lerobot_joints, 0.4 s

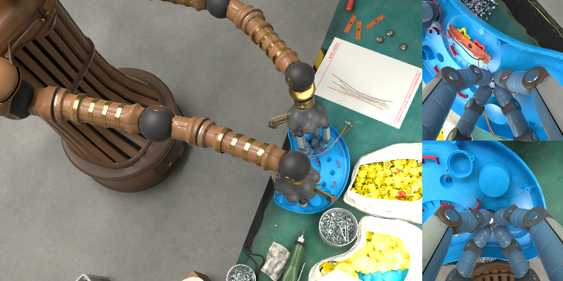R joints -15 82 46 26 -43 -97 142, 953 -137 789, 5 4 -100, -82 -57 -7, 13, tips 0 -16 179, 16 0 179, 0 16 179, -16 0 179. L joints 17 76 -66 61 71 -75 33, 945 15 791, 31 -36 -88, -94 2 -33, 10, tips 0 15 179, 15 0 179, 0 -15 179, -15 0 179. Torso joints 90. Camera 1021 -472 2180, -26 26 -93, 91 39 -15
{"right_j1.pos": -15.0, "right_j2.pos": 81.7, "right_j3.pos": 45.7, "right_j4.pos": 26.2, "right_j5.pos": -43.3, "right_j6.pos": -96.9, "right_j7.pos": 141.8, "right_grip.pos": 7, "right_thumb_x.pos": 0.0, "right_thumb_y.pos": -16.1, "right_thumb_z.pos": 179.1, "right_index_x.pos": 16.0, "right_index_y.pos": -0.1, "right_index_z.pos": 178.6, "right_middle_x.pos": 0.1, "right_middle_y.pos": 16.3, "right_middle_z.pos": 178.7, "right_ring_x.pos": -16.1, "right_ring_y.pos": -0.1, "right_ring_z.pos": 178.9, "left_j1.pos": 17.3, "left_j2.pos": 75.6, "left_j3.pos": -66.3, "left_j4.pos": 60.9, "left_j5.pos": 70.8, "left_j6.pos": -74.9, "left_j7.pos": 33.0, "left_grip.pos": 5, "left_thumb_x.pos": 0.0, "left_thumb_y.pos": 14.8, "left_thumb_z.pos": 179.0, "left_index_x.pos": 14.8, "left_index_y.pos": 0.4, "left_index_z.pos": 178.5, "left_middle_x.pos": 0.0, "left_middle_y.pos": -14.7, "left_middle_z.pos": 178.8, "left_ring_x.pos": -15.0, "left_ring_y.pos": 0.1, "left_ring_z.pos": 178.9, "t1.pos": 90.3}

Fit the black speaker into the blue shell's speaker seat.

{"right_j1.pos": -15.7, "right_j2.pos": 81.0, "right_j3.pos": 45.5, "right_j4.pos": 28.0, "right_j5.pos": -43.6, "right_j6.pos": -97.9, "right_j7.pos": 141.2, "right_grip.pos": 7, "right_thumb_x.pos": 0.0, "right_thumb_y.pos": -15.8, "right_thumb_z.pos": 178.7, "right_index_x.pos": 16.0, "right_index_y.pos": -0.1, "right_index_z.pos": 178.2, "right_middle_x.pos": 0.0, "right_middle_y.pos": 16.5, "right_middle_z.pos": 178.8, "right_ring_x.pos": -16.0, "right_ring_y.pos": -0.1, "right_ring_z.pos": 178.6, "left_j1.pos": 17.0, "left_j2.pos": 75.4, "left_j3.pos": -66.3, "left_j4.pos": 60.4, "left_j5.pos": 70.9, "left_j6.pos": -74.7, "left_j7.pos": 32.7, "left_grip.pos": 5, "left_thumb_x.pos": 0.0, "left_thumb_y.pos": 14.7, "left_thumb_z.pos": 179.0, "left_index_x.pos": 15.2, "left_index_y.pos": 0.4, "left_index_z.pos": 178.7, "left_middle_x.pos": 0.0, "left_middle_y.pos": -14.7, "left_middle_z.pos": 179.2, "left_ring_x.pos": -20.7, "left_ring_y.pos": -0.4, "left_ring_z.pos": 181.8, "t1.pos": 90.1}
